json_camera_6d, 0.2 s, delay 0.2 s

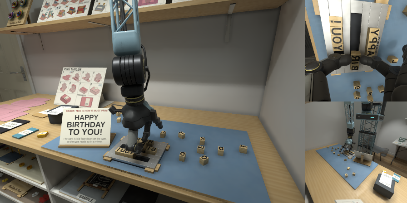R -36 155 567, 10 88 47, 36 -47 80, 16, tips 0 -22 158, 30 113 166, 0 18 160, -30 113 166. Camera 374, -3 -95 -31
{"arm": {"position": [-0.036, 0.155, 0.567], "rotation": [-0.928, -0.092, 0.360, 0.359, -0.475, 0.804], "gripper": 0.016, "thumb": [0.000, -0.022, 0.158], "index": [0.030, 0.113, 0.166], "middle": [0.000, 0.018, 0.160], "ring": [-0.030, 0.113, 0.166]}}

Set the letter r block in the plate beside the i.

{"arm": {"position": [-0.032, 0.161, 0.566], "rotation": [-0.929, -0.091, 0.359, 0.358, -0.475, 0.804], "gripper": 0.013, "thumb": [0.000, -0.021, 0.157], "index": [0.030, 0.113, 0.166], "middle": [0.000, 0.016, 0.159], "ring": [-0.030, 0.113, 0.166]}}
